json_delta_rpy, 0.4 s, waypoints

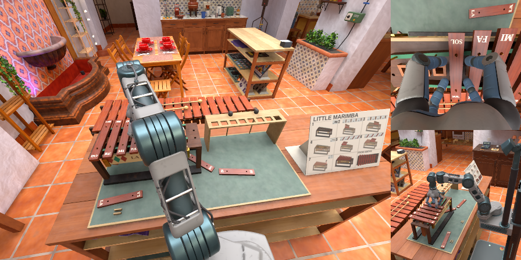R 541 284 249, 0 0 -100, 70 71 0, 60, tips 0 -39 157, 40 0 157, 0 40 157, -39 0 157. Base. Head -8 43. Camera 22 152 723, 73 -10 -68, -14 -99 0

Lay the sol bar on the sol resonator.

{"arm": {"position": {"x": -4.4, "y": 3.9, "z": 10.3}, "grip": 0.44, "thumb": {"thumb_x": 0.0, "thumb_y": -4.0, "thumb_z": 0.0}, "index": {"index_x": 6.5, "index_y": 0.0, "index_z": 0.5}, "middle": {"middle_x": 0.0, "middle_y": 7.5, "middle_z": 0.5}, "ring": {"ring_x": -4.0, "ring_y": 0.0, "ring_z": 0.0}}, "base": {"forward": 0.1, "left": 0.0, "turn_left": 0.0}}
